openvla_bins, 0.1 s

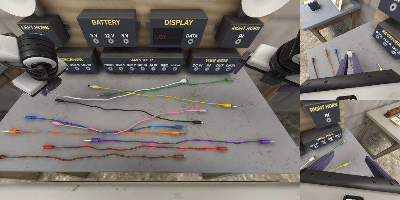R 369 -72 421, 41 6 91, 77 52 -38, 128. L -398 -38 472, -59 26 76, 37 -75 54, 17. Base. Head 0 54. Camera 479, 0 -59 -81

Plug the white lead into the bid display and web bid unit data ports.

128 128 128 128 128 128 255 124 130 123 128 128 128 0 128 128 128 128 128
